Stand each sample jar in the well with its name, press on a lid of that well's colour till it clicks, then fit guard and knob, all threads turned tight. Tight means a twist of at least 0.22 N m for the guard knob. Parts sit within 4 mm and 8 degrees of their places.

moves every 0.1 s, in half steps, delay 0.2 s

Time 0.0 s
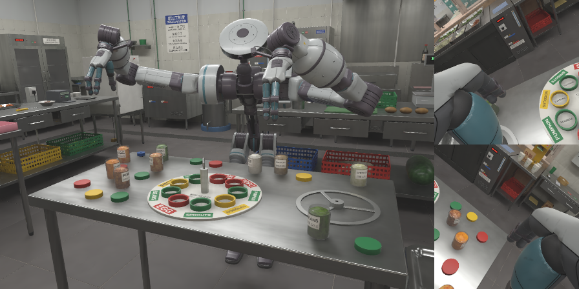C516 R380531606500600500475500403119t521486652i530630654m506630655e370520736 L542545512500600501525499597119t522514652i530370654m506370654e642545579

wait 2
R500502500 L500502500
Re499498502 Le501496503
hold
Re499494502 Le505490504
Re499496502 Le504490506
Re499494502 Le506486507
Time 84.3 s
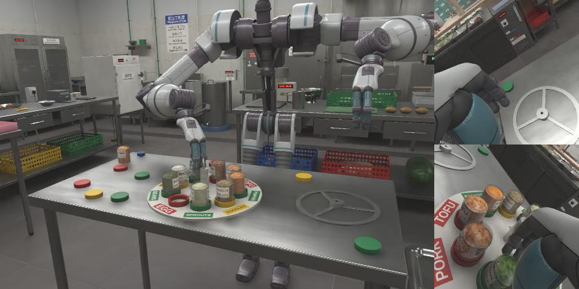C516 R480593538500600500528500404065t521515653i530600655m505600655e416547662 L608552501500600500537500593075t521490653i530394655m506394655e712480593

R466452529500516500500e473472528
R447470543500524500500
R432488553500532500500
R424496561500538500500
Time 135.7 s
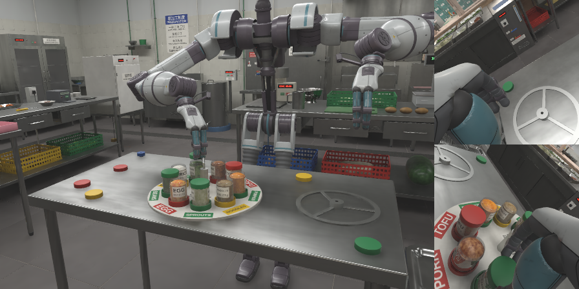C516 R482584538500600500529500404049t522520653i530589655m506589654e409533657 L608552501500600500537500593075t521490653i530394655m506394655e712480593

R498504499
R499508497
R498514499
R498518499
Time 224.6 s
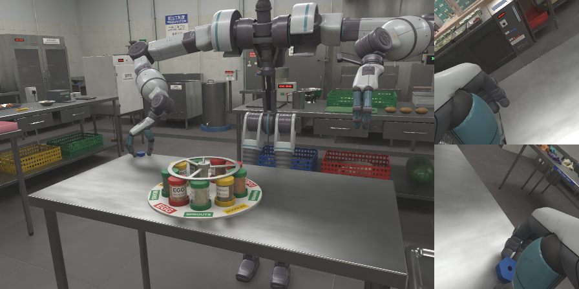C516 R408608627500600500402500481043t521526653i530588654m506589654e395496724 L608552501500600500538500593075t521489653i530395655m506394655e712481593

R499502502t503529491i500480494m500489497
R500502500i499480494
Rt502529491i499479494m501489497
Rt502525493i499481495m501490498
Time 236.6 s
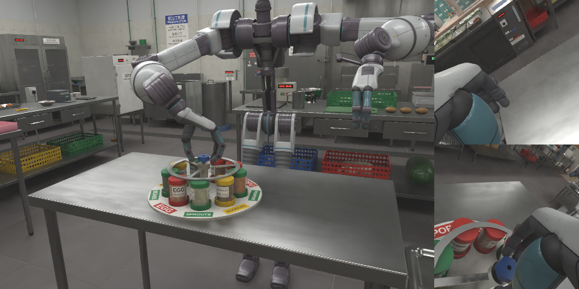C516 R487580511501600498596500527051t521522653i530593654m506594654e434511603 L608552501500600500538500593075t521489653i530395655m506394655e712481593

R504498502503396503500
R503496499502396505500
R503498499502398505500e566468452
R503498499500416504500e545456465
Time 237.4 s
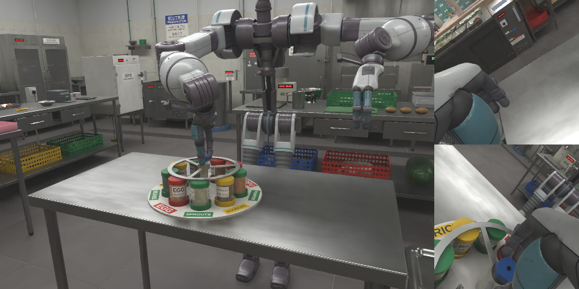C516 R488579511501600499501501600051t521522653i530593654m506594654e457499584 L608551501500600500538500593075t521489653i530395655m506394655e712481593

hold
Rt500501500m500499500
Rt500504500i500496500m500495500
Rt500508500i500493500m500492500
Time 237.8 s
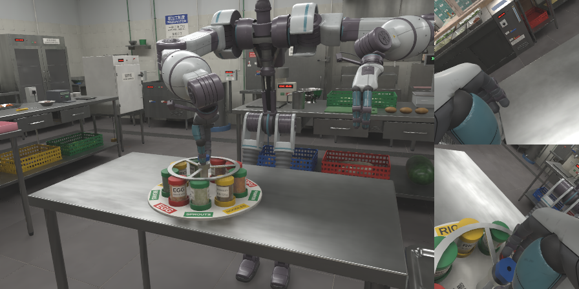C516 R488580511500600500499500600051t521522653i530593654m506593654e457499584 L608552501500600500538500593075t521489653i530395655m506394655e712481593

Rt500510500i500490500m500490500
R500500500500502500500t500510500i500489500m500489500
Rt500509500i500494500m500495500
Rt500498501i500499500m500500499
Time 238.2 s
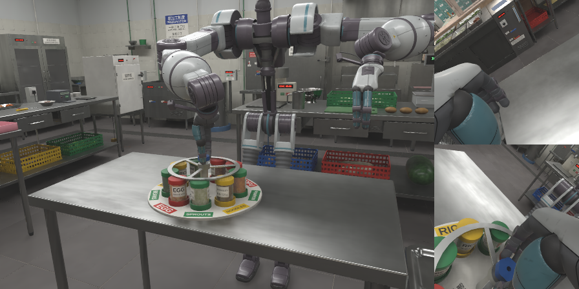C516 R488580511500600500500500600033t522531653i530585655m506583655e457499584 L608552501500600500538500593075t521489653i530395655m506394655e712481593

R500502500500504500500t501510497i499492497m500497498
R500502500500516500500t502523493i499483495m500492497
R500500500500532500500t503533488i499477492m500489496
R500500500500562500500t504532489
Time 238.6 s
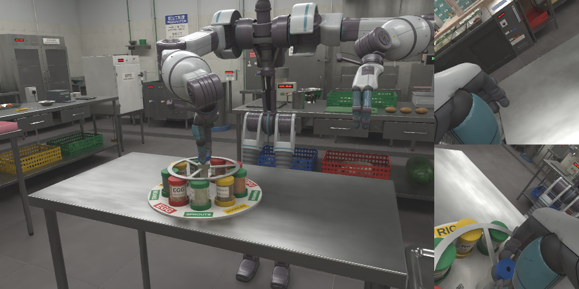C516 R488580511500600500505500600030t521532653i530583654m506581654e456499584 L608552501500600500538500593075t521489653i530395655m506394655e712481593

R500500500498588499500t504533489i499476492m501489496e455518529
R500500500499600497500t504532489
R500500500499602497500e420520555
R498500499499604497500
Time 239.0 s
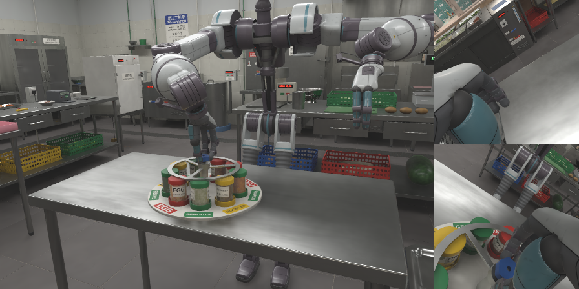C516 R488580511499600500558501582029t521533653i530583654m506581654e448503590 L608551501500600500538500593075t521489653i530395655m506394655e712481593

R499500497499604497500e405518579
R499500497497604497500
R499500497497602497500e410506588
R499500497497600497500
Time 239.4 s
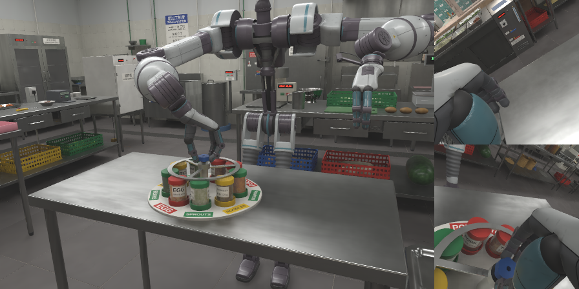C516 R488580511498600501598501520028t522533653i529583654m506580654e430507605 L608551501500600500538500593075t521489653i530395655m506394655e712481593

R499498497496596498500e429466570
R499498497496582498500e444430545
R500498496496566498500e461406520
R500498496496558498500e477396503
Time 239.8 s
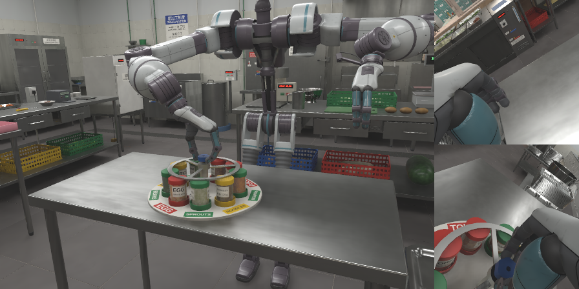C516 R488580512499600501589501454029t522533653i529583654m506580654e416500618 L608551501500600500538500593075t521489653i530395655m506394655e712481593

R500498496496554498500e493388491
R497498497497548501500
R497498497497544501500
R497498497498542499500
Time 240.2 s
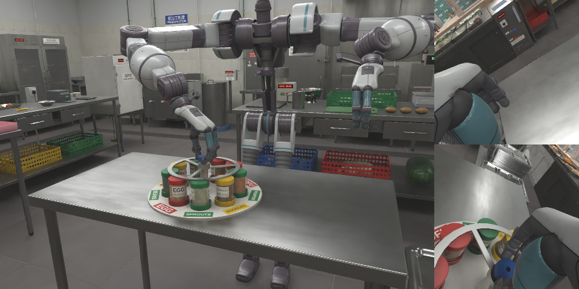C516 R488580512500600501564501423028t522533653i529583654m506580654e414479616 L608551501500600500538500593075t521489653i530395655m506394655e712481593

R497498497498540499500e501480498
R499498497499544502500
R499498497499552502500
R499498497497560501500t502533488m500491497
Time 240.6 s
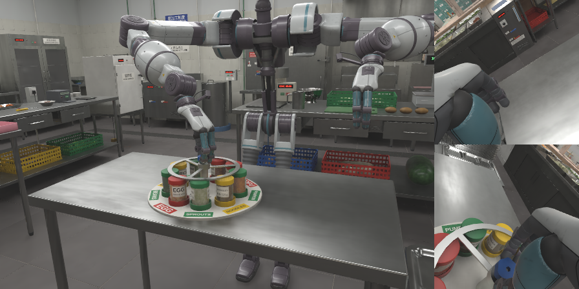C516 R488580512501600501537501407028t522533653i529583654m506580654e414475616 L608551501500600500538500593075t521489653i530395655m506394655e712481593

R497498497497566501500e503544497
R497498497499580502500
R497498497499594502500e534536460
R497498497498602504500
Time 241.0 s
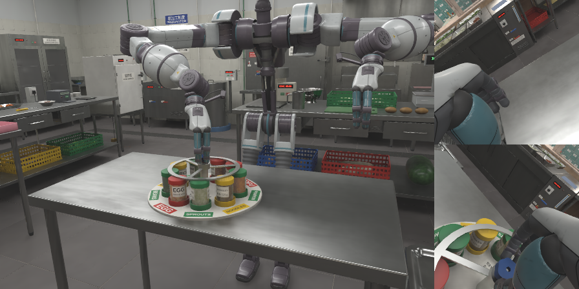C516 R488580512501600501489501401028t522533653i529583654m506580654e414484615 L608551501500600500538500593075t521489653i530395655m506394655e712481593

R497498497498604504500e562532437
R497498497501604503500
R498498499501600503500e575532436
R498498499501580503500
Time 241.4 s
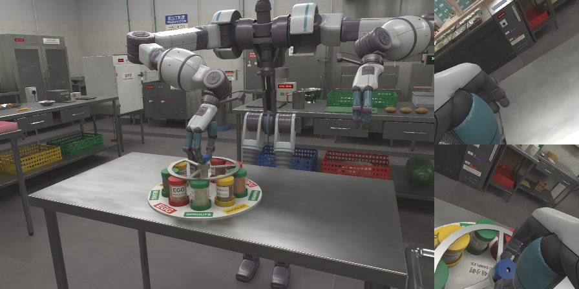C516 R488580511502600499424501434029t521532653i529582654m505579654e426492604 L608551501500600500538500593075t521489653i530395655m506394655e712481593

R498498499502552505500
R497498501503526503500
hold
hold
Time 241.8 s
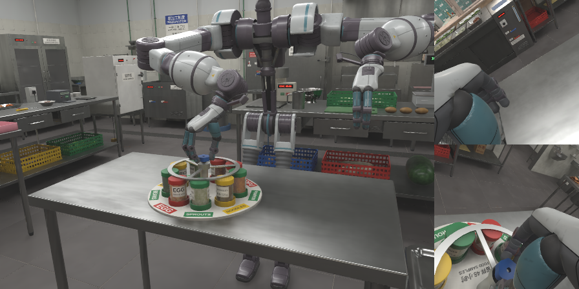C516 R488580511501600500404500471029t520532653i529582654m505579654e435497597 L608552501500600500538500593075t521489653i530395655m506394655e712481593

hold
Rt502518496i500489497m500496499
Rt499500500i500499500m500499500
Rt500499500i500501500m500501500
hold
R500500500500498500500t500501500i500501500m500501500
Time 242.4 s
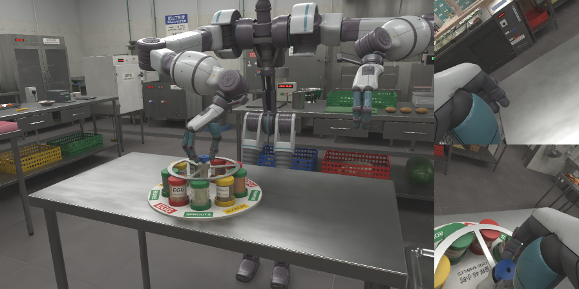C516 R488580511500600500404500472032t520529653i529583655m505580654e435497597 L608552501500600500538500593075t521489653i530395655m506394655e712481593

R500502500500496500500t500501500i500501500m500502500
R500500500500484500500t500497499i500505500m500505500
R500500500500466500500t501493499i500509500m500510500e476480516
R498500499500436500500t501492500i500509500m500511500
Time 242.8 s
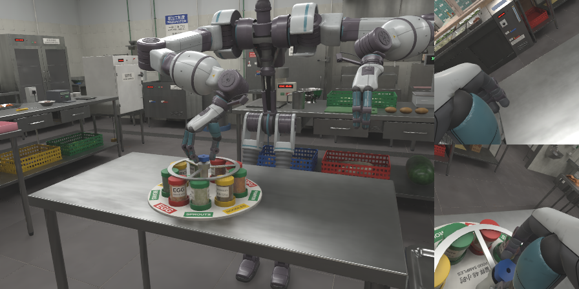C516 R488580511500600500406500467035t520528653i529585654m505582654e434496598 L608552501500600500538500593075t521489653i530395655m506394655e712481593

R499500502500410500500t501496501i500505500e437462551
R498500504500398500500
R499498502498396499500m501501500e431464564
R500500500499396497500
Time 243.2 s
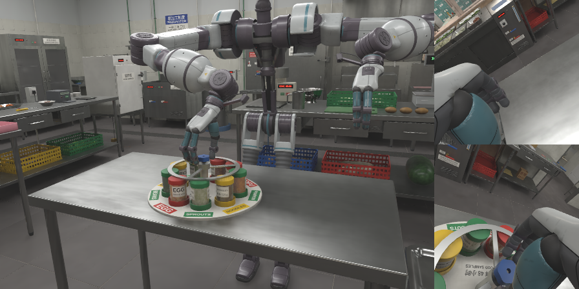C516 R488580511499600501439500421051t521522653i529593654m505593654e423490607 L608551501500600500538500593075t521489653i530395655m506394655e712481593

R500498500499398497500e452462551
R500496500499410497500t500501500
R500496500500420496500e484450517
R502502501502430496500e502434494
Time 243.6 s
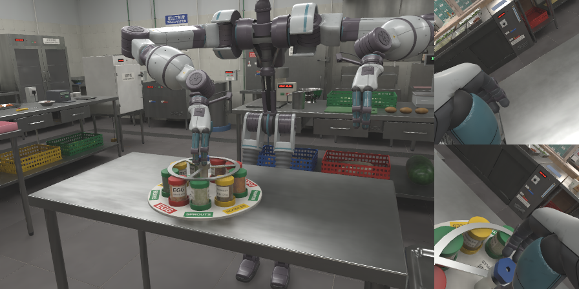C516 R488580511498600500506500400051t521522653i529593654m506593654e414482616 L608551501500600500538500593075t521489653i530395655m506394655e712481593

R499498497499444497500
R500496496499456497500
R498500499501462498500
R499498497501462498500
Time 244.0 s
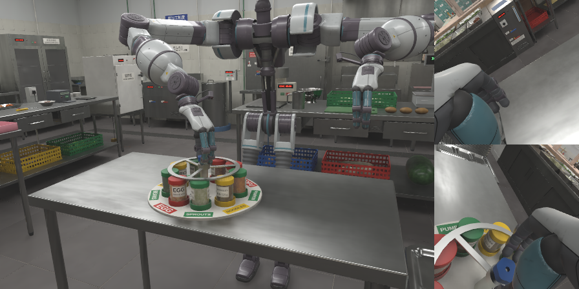C516 R488580511499600499547500412050t521523653i529593654m506593654e415471614 L608552501500600500538500593075t521489653i530395655m506394655e712481593

R501498498500462500500e492546509
R500500500500458500500
R497502501502452501500
R498500499501450498500
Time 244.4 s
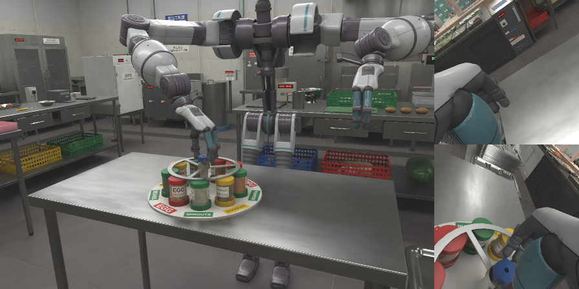C516 R488580511499600499570500428050t521523653i529593654m506593654e414478615 L608552501500600500538500593075t521489653i530395655m506394655e712481593

R502500501501448498500
R500502500500438500500e525550478
R501500498499424502500
R501500498501414503500e557532444
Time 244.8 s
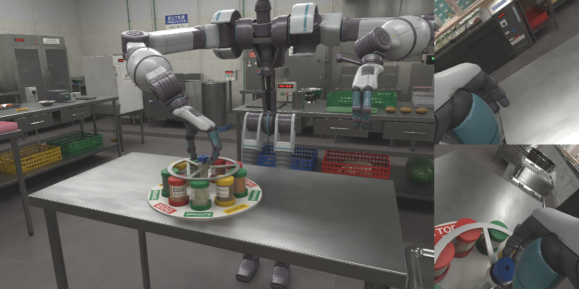C516 R488580511500600500592500461050t521523653i529593654m506593654e416491614 L608551501500600500538500593075t521489653i530395655m506394655e712481593

R503502499501406503500
R501502498501400503500e587512420
R500502500503396503500
R501498498502396505500e603492418
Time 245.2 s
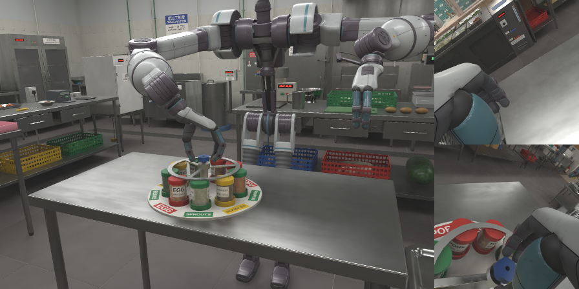C516 R488580511501600499596499527050t521523653i529593654m506593654e430497602 L608552501500600500538500593075t521489653i530395655m506394655e712481593

R503500499500396504500
R501500498500396504500e595482436
R500500500501396507500
R499498497501406507500e565474460
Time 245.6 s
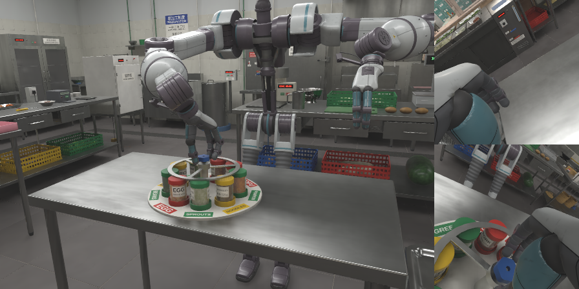C516 R488580511503600499552499585050t521523653i529593654m506593654e448496588 L608552501500600500538500593075t521489653i530395655m506394655e712481593

R498500499499428506500
R496500498499454506500
hold
R496498498
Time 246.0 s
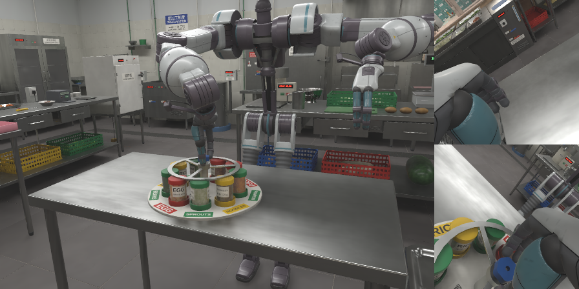C516 R488580511501600500501500600050t521523653i529593654m506593654e457492582 L608552501500600500538500593075t521489653i530395655m506394655e712481593

R498500499499500502500
hold
Rt500503500i500498500m500498500
Rt500507500i500494500m500494500
Rt500510500i500491500m500491500
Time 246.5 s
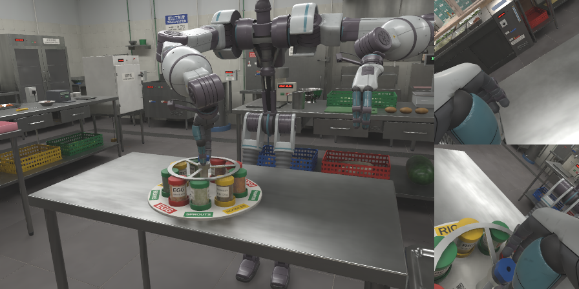C516 R488580511500600500499500600050t521523653i529593654m506593654e457492582 L608552501500600500538500593075t521489653i530395655m506394655e712481593

Rt500511500i500489500m500489500
Rt500510500i500489500m500489500
R500500500500502500500t501505498i500498499m500501499
Rt502518494i500490496m500499498
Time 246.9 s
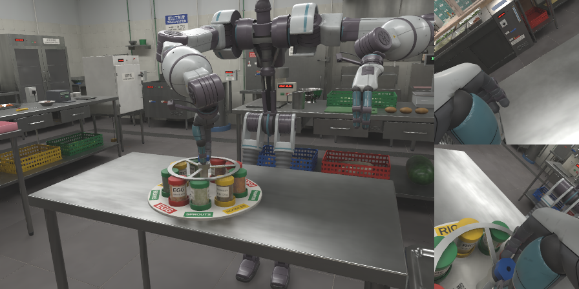C516 R488580511500600500499500600032t521531654i530584655m506583655e457492582 L608552501500600500538500593075t521489653i530395655m506394655e712481593

Rt503531489i500483493m500495496
R500500500500506500500t504533489i500481494m500492497
R502498501500520500500t503533489i499478494m500490497
R501498503500542500500e487508510
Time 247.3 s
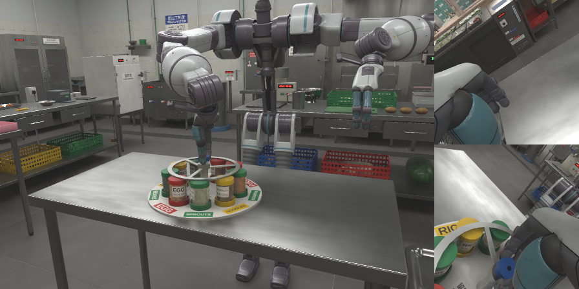C516 R488580511500600500501500600030t521534652i530584654m506583653e457492582 L608552501500600500538500593075t521489653i530395655m506394655e712481593

R499498502500570500500i499478493
R500498500499592497500e445514533
R502500501499602497500
R500498500499604497500e410510557
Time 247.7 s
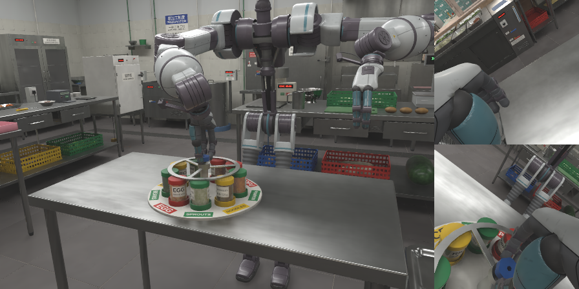C516 R487580511499600500546500589029t521533653i530583654m506583654e451495586 L608552501500600500538500593075t521489653i530395655m506394655e712481593

R501498498499604497500
R501498498499604497500e402502578
R501498498497604497500
R499498497496600498500e413484580
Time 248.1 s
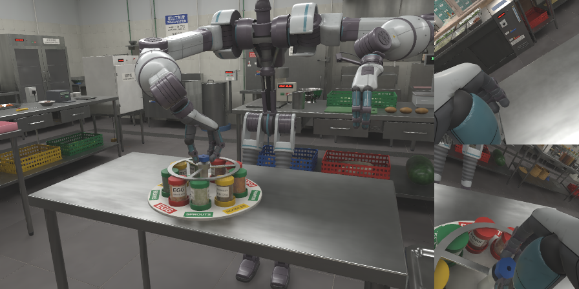C516 R487580512499600501594501533029t521533653i530583654m506583654e433496599 L608551501500600500538500593075t521489653i530395655m506394655e712481593

R500498496496594498500
R500498496496588498500e441460557
R500498496497576497500
R500498496496562498500e472446525
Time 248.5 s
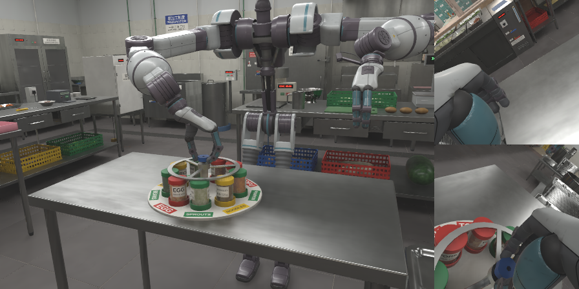C516 R488580512499600501594502465029t522533653i530583654m506582653e418491613 L608551502500600500538500593075t521489653i530395655m506394655e712481593

R498498495496556500500
R501498494497552501500e501410492
R499498493498546499500
R498498495497540501500
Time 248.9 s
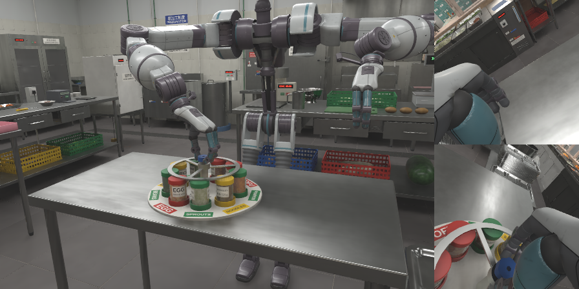C516 R488580512500600501570501429029t522533653i530583654m506582653e414478615 L608551501500600500538500593075t521489653i530395655m506394655e712481593

R498498495497538501500e508460492
R498498495497536501500
R498498495499536502500
R498498495499544502500
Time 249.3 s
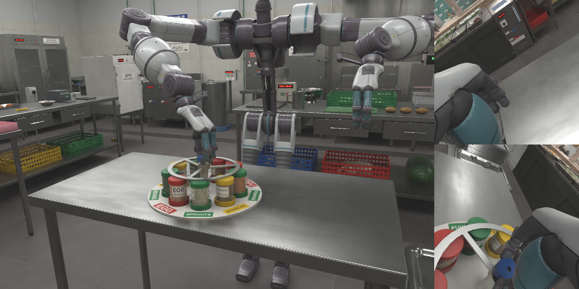C516 R488580512501600501547500412029t521533653i530582654m506582654e416469614 L608552501500600500538500593075t521489653i530395655m506394655e712481593

R498498495499556502500
R496498494497562501500
R495498496497572503500e507548494
R495498496498588504500e524540473
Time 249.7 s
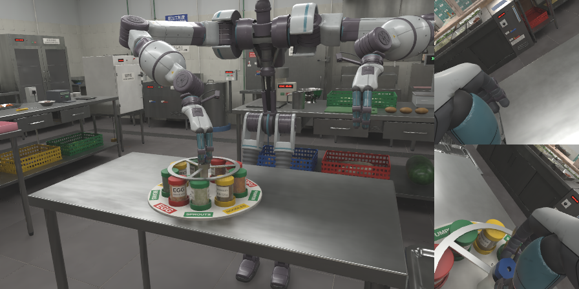C516 R488580512501600501511501401029t521533653i530582654m506582654e414477615 L608551501500600500538500593075t521489653i530395655m506394655e712481593

R496498494498600504500
R496498494499604502500e555534443
R495498496499604502500
R495498496500604504500e573530436
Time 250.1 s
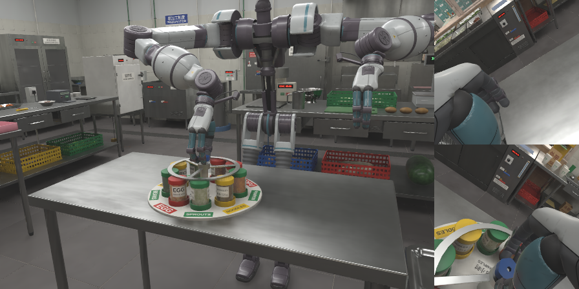C516 R488580511502600500446501416029t521533653i530582654m506582654e421486608 L608552501500600500538500593075t521489653i530395655m506394655e712481593

R496498498502590505500
R496498498502566505500
R496498500500540504500
hold
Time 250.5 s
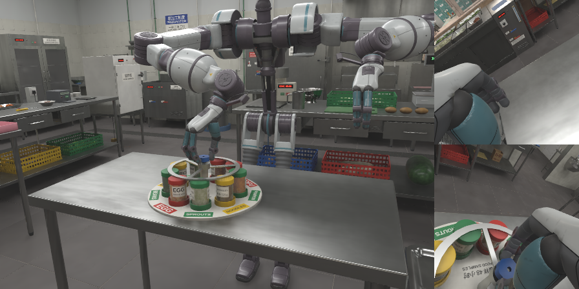C516 R488580511501600500406501465029t520533653i530582654m506582654e434493598 L608552501500600500538500593075t521489653i530395655m506394655e712481593

R496496500501504503500
hold
Rt505534488
Rt503518495i499490497m501496498
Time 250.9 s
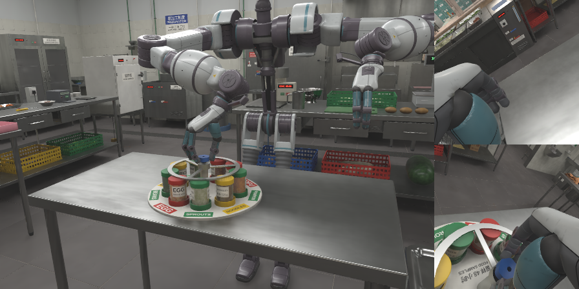C516 R488580511500600500404500472029t520533653i530582654m506582654e436494596 L608552501500600500538500593075t521489653i530395655m506394655e712481593

Rt500499500i500499500m500499500
R496498500i500501500m500501500
R496498500500498500500e498490499
Rt500501500i500501500m500502500
Ri500502500
